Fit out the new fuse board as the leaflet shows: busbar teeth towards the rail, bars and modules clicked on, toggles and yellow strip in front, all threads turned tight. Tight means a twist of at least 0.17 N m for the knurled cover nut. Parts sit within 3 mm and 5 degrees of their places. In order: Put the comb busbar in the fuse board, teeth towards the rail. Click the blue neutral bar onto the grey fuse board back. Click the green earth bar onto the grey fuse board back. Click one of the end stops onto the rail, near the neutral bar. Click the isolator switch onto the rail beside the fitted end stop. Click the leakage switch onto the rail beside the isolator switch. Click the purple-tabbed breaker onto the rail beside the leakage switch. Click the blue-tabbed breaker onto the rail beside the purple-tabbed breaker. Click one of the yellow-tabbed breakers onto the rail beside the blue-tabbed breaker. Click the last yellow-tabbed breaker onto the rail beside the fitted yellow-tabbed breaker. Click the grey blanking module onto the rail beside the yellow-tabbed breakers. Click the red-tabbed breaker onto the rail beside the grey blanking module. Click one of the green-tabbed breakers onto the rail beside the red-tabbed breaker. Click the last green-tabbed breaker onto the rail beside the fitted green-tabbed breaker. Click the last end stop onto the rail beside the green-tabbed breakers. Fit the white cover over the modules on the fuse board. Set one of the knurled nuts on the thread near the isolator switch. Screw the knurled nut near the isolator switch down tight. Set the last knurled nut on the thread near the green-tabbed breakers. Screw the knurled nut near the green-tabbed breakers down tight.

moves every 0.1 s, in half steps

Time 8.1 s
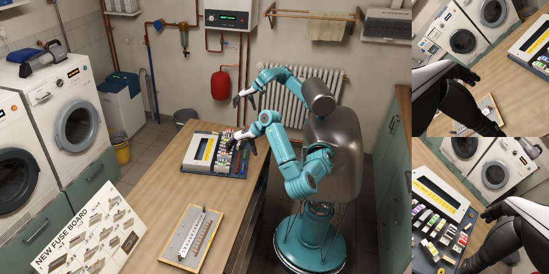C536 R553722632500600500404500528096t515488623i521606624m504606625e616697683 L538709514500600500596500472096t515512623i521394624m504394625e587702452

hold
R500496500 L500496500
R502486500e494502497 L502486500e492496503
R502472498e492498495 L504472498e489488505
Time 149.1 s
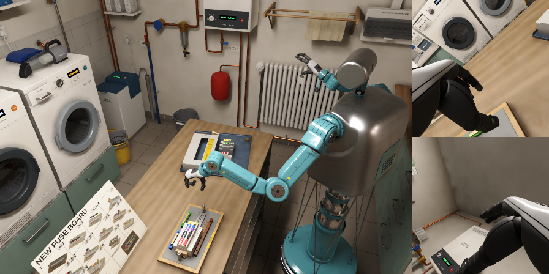C536 R639681682447522582460409499096t515488623i521606624m504606625e744712648 L485756509500600500595500470036t515489624i516418625m506457574e571732479

L517502621500498500500e486518557
L521502621500498500500
L523500619502498500500
L525502617502498500500
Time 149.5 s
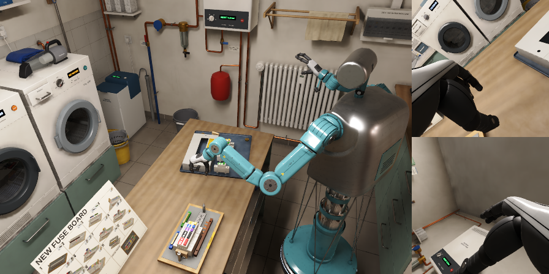C536 R638681682447522582460409499096t515488623i521606624m504606625e744712648 L489756535500600500596500472036t515489624i516418625m506457574e568735491

L529504618500498500500
L534504616500498500500
L536504617502496500500
L538504615
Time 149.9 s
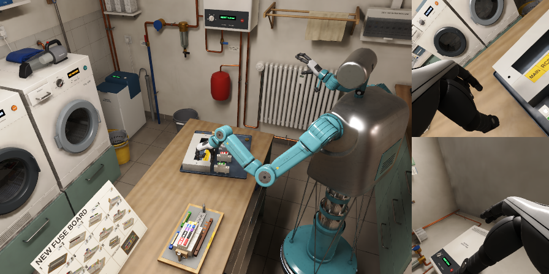C536 R638681682447522582460409499096t515488623i521606624m504606625e744712648 L496757560500600500597500474036t515489624i516418625m506457574e567738507

L540504613500498500500
L544506613500498500500
L548506612500498500500
L550508610500498500500
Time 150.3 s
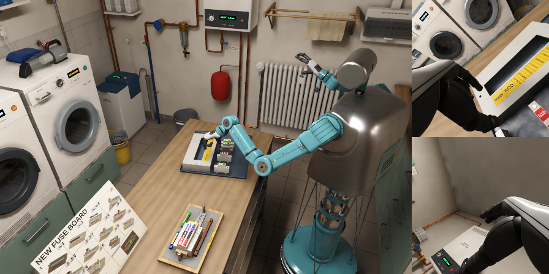C536 R638681682447522582460409499096t515488623i521606624m504606625e744712648 L506758585500600500597500476036t515489624i516418625m506457574e569738524

L553508608500496500500
L557508607
L559508605500498500500e519480568
L558508599e504470555
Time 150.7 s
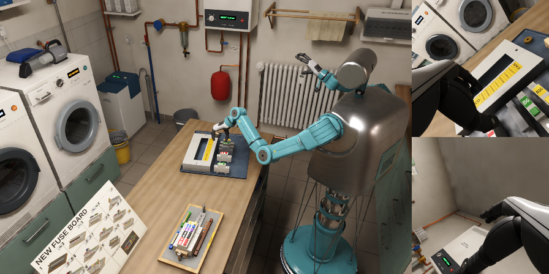C536 R639681682447522582460409499096t515488623i521606624m504606625e744712648 L518760608501600500598499478036t515489624i516418625m506457574e574735541

L551508586500498500500e503468549
L543506567502498500500e511476543
L533504550
L517502526
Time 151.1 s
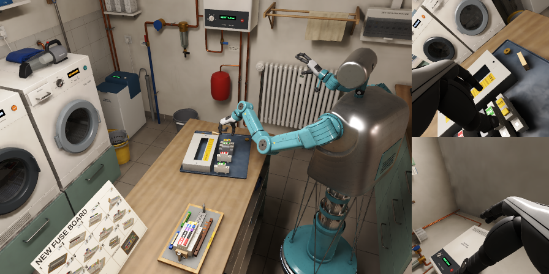C536 R639681682447522582460409499096t515488623i521606624m504606625e744712647 L528761623500600500598500480036t515489624i516418625m506457574e576729551

L505502507500500500500
hold
L500500500
L502506500t500501500i499499500
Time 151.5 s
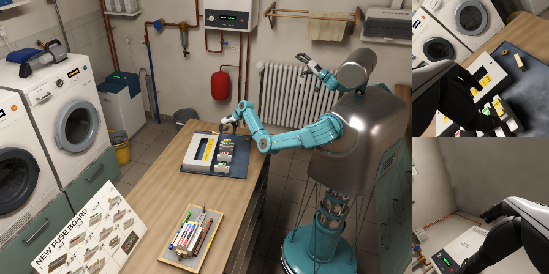C536 R638681682447522582460409499096t515488623i521606624m504606625e744712647 L528761624500600500598500480036t515489624i516418625m506457574e577729551

L502536500500498500500
L502568500500496500500
L502570498
L500552500
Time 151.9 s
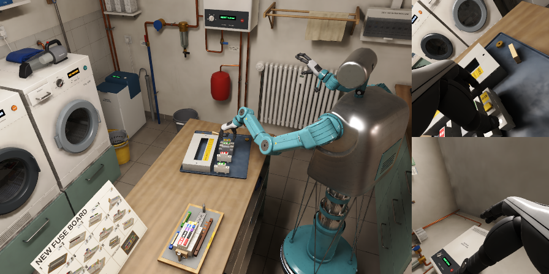C536 R638681682447522582460409499096t515488623i521606624m504606625e744712647 L529773624500600500598500481037t515489624i515418625m506457574e579731551

L500530500
hold
hold
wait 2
Lt500497500i500503500
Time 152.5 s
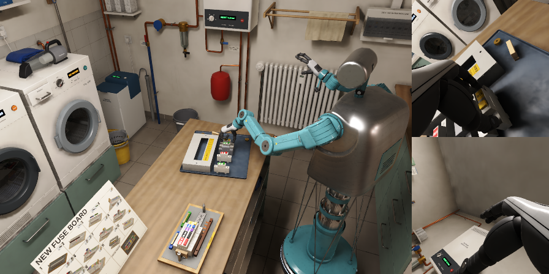C536 R639681682447522582460409499096t515488623i521606624m504606625e745712647 L529776624500600500598500481037t515489624i515418625m506457574e580732551

L498500500t500495500i500505500
hold
Lt500496500i500505500
L500498500t500496500i500505500
